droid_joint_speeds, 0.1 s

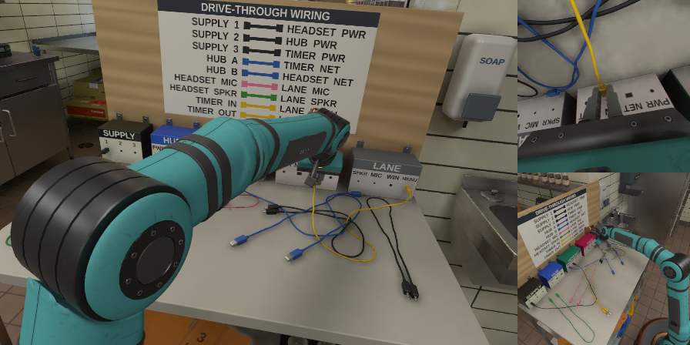R joints 39 16 84 16 50 -30, 766 -512 54, 52 -15 -84, 27 96 0, 12. Base. Camera -28 -227 490, 88 -14 -46, -12 -99 6

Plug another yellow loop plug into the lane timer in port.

[-0.01, 0.04, -0.05, -0.01, 0.01, 0.02, 1.00, 0.000, 0.000, 0.00]
